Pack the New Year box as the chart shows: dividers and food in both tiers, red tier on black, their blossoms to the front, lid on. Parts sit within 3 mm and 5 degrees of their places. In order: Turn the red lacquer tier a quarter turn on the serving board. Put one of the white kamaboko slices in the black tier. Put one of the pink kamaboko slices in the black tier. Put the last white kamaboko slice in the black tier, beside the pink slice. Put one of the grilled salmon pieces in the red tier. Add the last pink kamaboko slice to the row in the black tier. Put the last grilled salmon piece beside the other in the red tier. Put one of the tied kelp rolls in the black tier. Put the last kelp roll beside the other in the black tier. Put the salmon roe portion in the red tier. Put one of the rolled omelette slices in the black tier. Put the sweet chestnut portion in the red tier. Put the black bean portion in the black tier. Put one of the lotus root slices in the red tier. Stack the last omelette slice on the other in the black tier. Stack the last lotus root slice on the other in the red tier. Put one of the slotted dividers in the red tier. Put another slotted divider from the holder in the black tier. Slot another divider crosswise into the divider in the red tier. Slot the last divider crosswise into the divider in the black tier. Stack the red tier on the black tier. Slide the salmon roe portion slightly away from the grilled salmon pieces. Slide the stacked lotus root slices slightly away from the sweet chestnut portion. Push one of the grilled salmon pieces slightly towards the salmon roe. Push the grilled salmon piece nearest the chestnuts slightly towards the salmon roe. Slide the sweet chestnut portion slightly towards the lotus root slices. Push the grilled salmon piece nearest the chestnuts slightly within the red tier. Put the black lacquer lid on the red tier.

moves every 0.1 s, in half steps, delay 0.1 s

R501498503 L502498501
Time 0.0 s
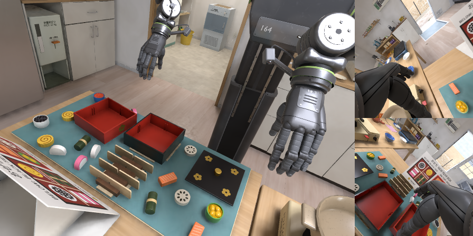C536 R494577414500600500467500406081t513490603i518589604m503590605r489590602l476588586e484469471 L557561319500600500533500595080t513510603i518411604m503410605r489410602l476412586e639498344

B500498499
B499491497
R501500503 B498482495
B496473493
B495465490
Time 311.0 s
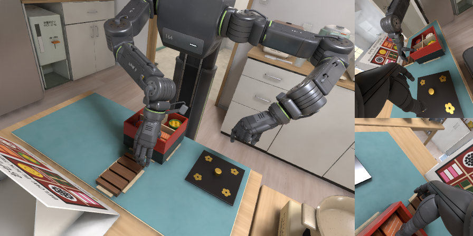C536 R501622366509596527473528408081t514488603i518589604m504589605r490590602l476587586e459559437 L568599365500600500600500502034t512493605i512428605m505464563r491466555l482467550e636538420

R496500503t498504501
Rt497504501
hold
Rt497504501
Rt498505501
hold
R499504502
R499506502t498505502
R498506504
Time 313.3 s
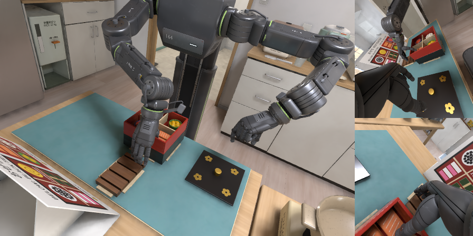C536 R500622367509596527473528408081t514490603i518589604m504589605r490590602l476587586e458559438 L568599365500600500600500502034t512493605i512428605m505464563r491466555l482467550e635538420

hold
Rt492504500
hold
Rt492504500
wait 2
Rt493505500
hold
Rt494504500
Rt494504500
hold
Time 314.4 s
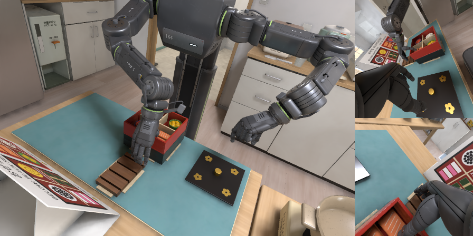C536 R500622367509596527473528408081t511491603i518589604m504589605r490590602l476587586e458559438 L568599365500600500600500502034t512493605i512428605m505464563r491466555l482467550e635538420

Rt495504500
hold
hold
hold
hold
Rt496504500
hold
hold
Rt496503500
Rt497502500
hold
hold
Rt497503500
hold
Rt498503500
hold
hold
hold
hold
hold
Rt498503500
hold
hold
hold
hold
Rt498503501
hold
Rt499504501
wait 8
Rt498503501
hold
hold
hold
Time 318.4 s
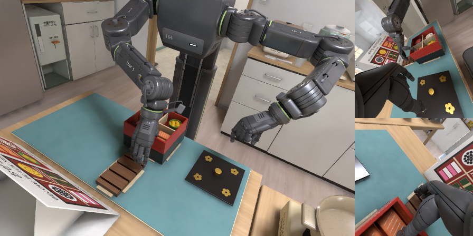C536 R500622367509596527473528408081t512490602i518589604m504589605r490590602l476587586e457559438 L568599365500600500600500502034t512493605i512428605m505464563r491466555l482467550e635538420

hold
R498504504t499503500
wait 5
Rt498503501
hold
hold
hold
hold
Rt498503500
R495504504
hold
R493504505
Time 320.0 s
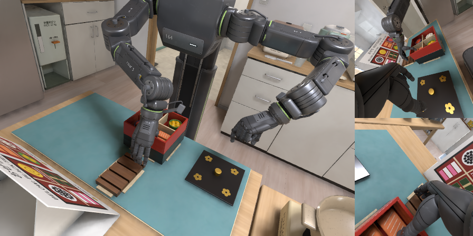C536 R499622367509596527473528408081t513490602i518589604m504589605r490590602l476587586e457560438 L568599365500600500600500502034t512493605i512428605m505464563r491466555l482467550e635538420

hold
R493504505
hold
hold
hold
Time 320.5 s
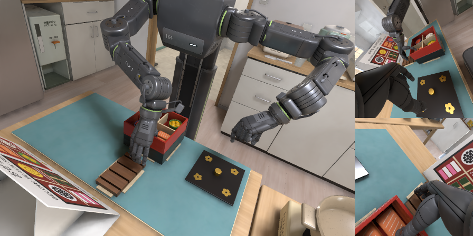C536 R499622367509596527473528408081t515489602i518589604m504589605r490590602l476587586e456560438 L568599365500600500600500502034t512493605i512428605m505464563r491466555l482467550e635538420

Rt495503501
hold
hold
hold
hold
hold
hold
Rt494503500
hold
hold
hold
hold
hold
hold
hold
hold
hold
hold
hold
hold
hold
hold
hold
Rt495503500
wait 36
R498496504
R498488504497502501500
R495484504498508499500
R494482504500520500500
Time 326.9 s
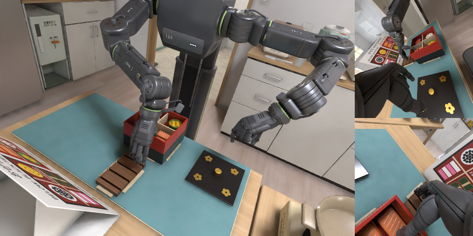C536 R498621368509596527472528408081t511492602i518589604m504589605r490590602l476587586e456559438 L568599365500600500600500502034t512493605i512428605m505464563r491466555l482467550e635538420

R490488506504538497500t502500501
R487494509505556496500t503498501e509494496
R484502514505570496500e510490494
R482504518506578496500e512492495
R484504519506580496500e515488492
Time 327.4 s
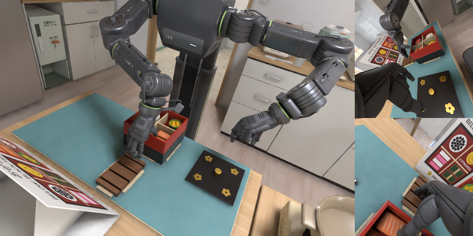C536 R497620369520595524445531423081t512491603i518589604m504589605r490590602l476587586e456558438 L568599365500600500600500502034t512493605i512428605m505464563r491466555l482467550e636538420

R487504520506576496500t500499500e513478491
R493502519505562496500e512474490
R494504517504544497500t500499500e509476491
R496506512503526499500
R496512507
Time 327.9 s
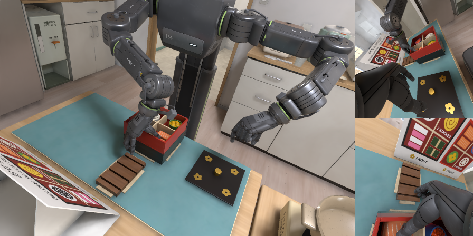C536 R495621372531594516417535456081t512490603i518589604m504589605r490590602l476587586e457554436 L568599365500600500600500502034t512493605i512428605m505464563r491466555l482467550e636538420

R498510504
R499506502500500500500
hold
Rt501502501
hold
hold
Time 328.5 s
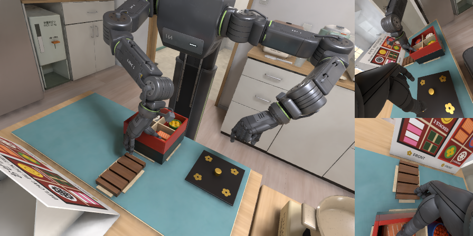C536 R495623372532594515416535459081t512488603i518589604m504589605r490590602l476587586e458554436 L568599365500600500600500502034t512493605i512428605m505464563r491466555l482467550e635538420

R499502502t502503501
R499504502
Rt502503501
Rt502504501
R498502504t502505502
hold
R497502505
Rt502506502
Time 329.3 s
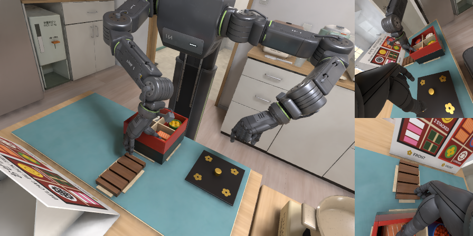C536 R495623372532593515416536459081t513487603i518589604m504589605r490590602l476587586e458554436 L568599365500600500600500502034t512493605i512428605m505464563r491466555l482467550e635538420

R495502504
Rt501506502
hold
Rt500507502
hold
hold
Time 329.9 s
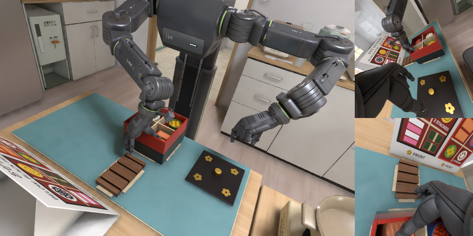C536 R495623373532593515416536459081t514488603i518589604m504589605r490590602l476587586e457554436 L568599365500600500600500502034t512493605i512428605m505464563r491466555l482467550e635538420

R496502503t499507502
hold
R496494503t499508502
R498488504500498500500
R508486511502490496500t498508502
R520488517506480492500
R531496523509474487500t499502500
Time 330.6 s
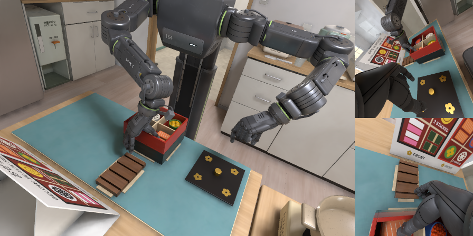C536 R496621374533593518419537456081t512495605i518589604m504589605r490590602l476587586e456554437 L568599365500600500600500502034t512493605i512428605m505464563r491466555l482467550e635538420

R535504524510472485500t500496499
R526512520506480488500t500494499
R514516512504488493500
Rt501497499
hold
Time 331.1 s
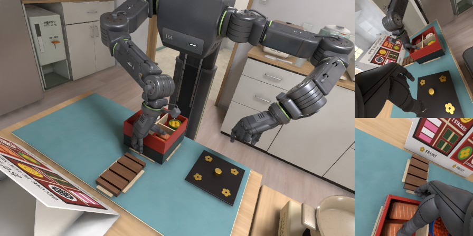C536 R500623377536589527428545447081t512490603i518589604m504589605r490590602l476587586e456556437 L568599365500600500600500502034t512493605i512428605m505464563r491466555l482467550e636538420

hold
hold
R498504504
R498508504
Rt499499500
R496504503
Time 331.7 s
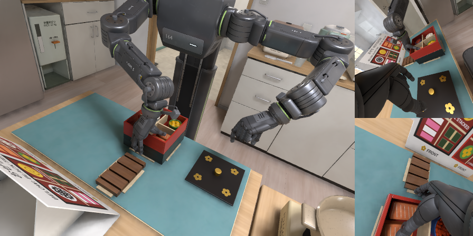C536 R500624377537589527428545447081t513487602i518589604m504589605r490590602l476587586e456556437 L568599365500600500600500502034t512493605i512428605m505464563r491466555l482467550e636538420

R495502504t499500500
R495502506t499503501
R492500507t499504501
R491500509t499506502
R489500508t498507502
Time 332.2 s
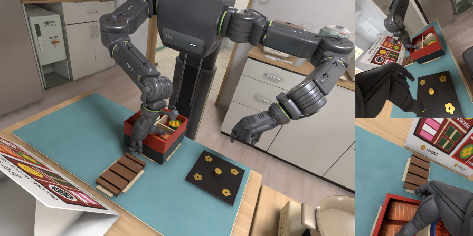C536 R499625377537589527428546448081t514486602i518589604m504589605r490590602l476587586e455557438 L568599365500600500600500502034t512493605i512428605m505464563r491466555l482467550e636538420

R490500506
Rt497507502
Rt497508502
hold
Rt497509503
hold
Rt497509503
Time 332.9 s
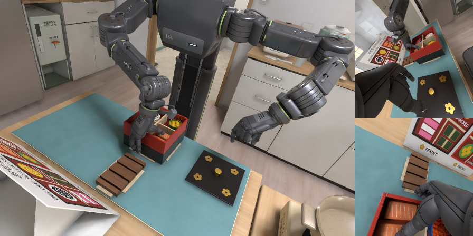C536 R499624378537589527428546448081t514487603i518589604m504589605r490590602l476587586e454557438 L568599365500600500600500502034t512493605i512428605m505464563r491466555l482467550e635538420

R495502504
R492502507t496509502
R490502506
R490502506t496507502
R493502505t496509503
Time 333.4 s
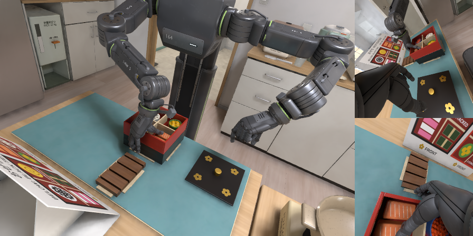C536 R498624378537589527428546448081t513488602i518589604m504589605r490590602l476587586e453557438 L568599365500600500600500502034t512493605i512428605m505464563r491466555l482467550e635538420

Rt495509503
Rt496509502
Rt496510503
hold
Rt498511503
Rt498510503
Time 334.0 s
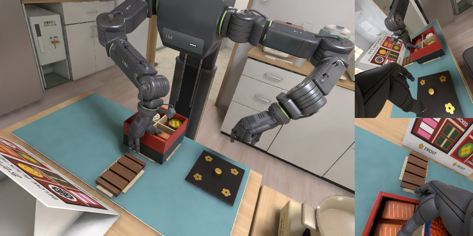C536 R497624379537589527428546448081t512489603i518589604m504589605r490590602l476587586e452557438 L568599365500600500600500502034t512493605i512428605m505464563r491466555l482467550e635538420

R493502505t498510502
R490502506
R488502505t498510502
hold
R494502504t498511503
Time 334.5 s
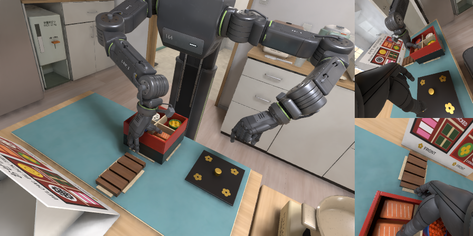C536 R497624379537589527428546448081t512489603i518589604m504589605r490590602l476587586e451557439 L568599365500600500600500502034t512493605i512428605m505464563r491466555l482467550e635538420

hold
Rt498512503
Rt497511503
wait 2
R495502504
L495498502500498500500
R493500505 L481498502500488500500
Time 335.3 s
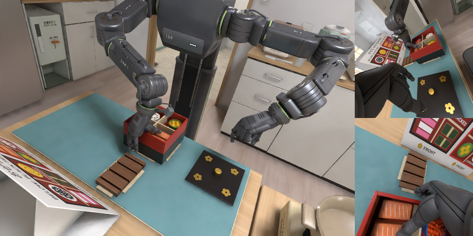C536 R496624379537589527428546448081t513489603i518589604m504589605r490590602l476587586e451556439 L568599365500600500600500502034t512493605i512428605m505464563r491466555l482467550e635538420

R493498505 L460500500498474499500
R493492505 L428500504495448497500
R494484504e497484496 L401500510493426496500
R496466503 L385498523491412495500
R499448502 L378496532491406495500
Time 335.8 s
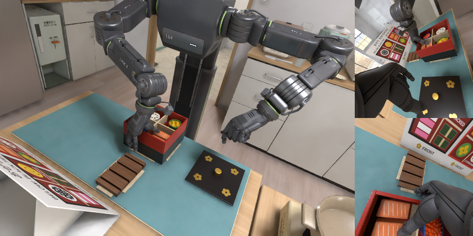C536 R495623380537589527428546448081t511496605i518589604m504589605r490590602l476587586e450554439 L557600365504600499595497532034t512493605i512428605m505464563r491466555l482467550e633539417

R502422501t501498499e493442492 L380494542488402496500
R504402500t502492498e496420489 L384494551488398496500
R497414501499500502500t502491498e495422493 L406494549487410498500
R492446503498500504500e495446497 L432496542490430497500e409524418
R484476505t501497499e493470501 L450500537494450499500e417498433
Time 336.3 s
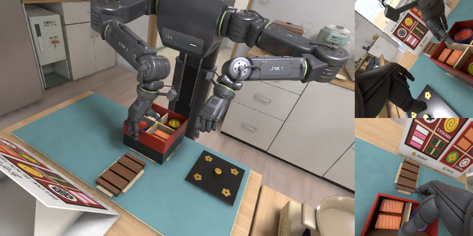C536 R495607379536590526428545447081t512491604i518589604m504589605r490590602l476587586e448542438 L535600374509600498556497583034t512493605i512428605m505464563r491466555l482467550e618545399

R481490506498500504500e490482502 L460504536497460496500e412446435
R481496506498500504500e491484504 L465504534499464497500e398400437
R477498506495500504500e489482504 L470504532498464495500e377372442
R447498511492498512500e477460511 L466512545499450493500e320346449
R410494517486500520500e461432523 L458520564501432489500e259344467
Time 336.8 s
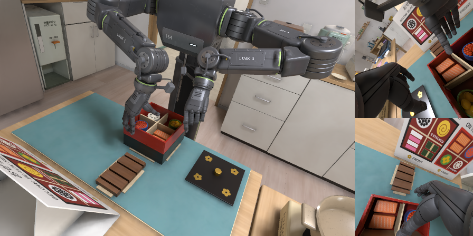C536 R491606380533591524426541446081t512490603i518589604m504589605r490590602l476587586e445537439 L527601381511599499530498595034t512493605i512428605m505464563r491466555l482467550e596528387

R371494524480500526500e442424535 L454528578499418488500e229372495
R343494530475500532500e428434549 L456532587497416487500e248422520
R333494534476500535500e422452557 L464532580498430490500e306468529
R333496534475500537500e424466560 L478528561501454494500e375490526
R355496529477500531500e436478555 L490520538502476496500e432500515
